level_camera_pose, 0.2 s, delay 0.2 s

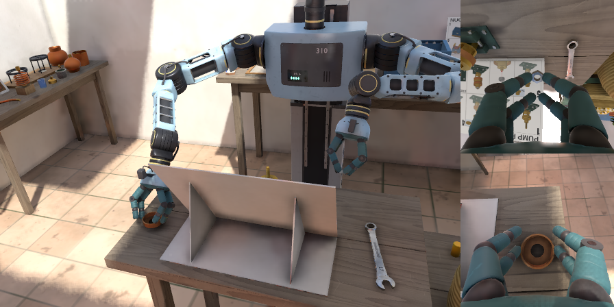R -288 667 844, -24 77 -60, -93 0 37, 46, tips 19 -31 131, 19 31 131, -19 35 132, -19 -35 132. L 245 546 832, -31 82 -48, 89 8 -44, 13, tips 19 15 131, 19 -15 131, -19 -10 130, -19 10 129. Base. Camera 1503, -4 50 87, 100 9 0
R428667461476577440407500537046t500500500i500500500m500500500r500500500 L561637458469582452589508456013t500500500i500500500m500500500r500500500 B500500500

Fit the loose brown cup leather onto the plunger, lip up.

R432651472476577440407500537047m500490498r500510498 L561637458469582452589508456000t500498500i499504499m500498501r500501501
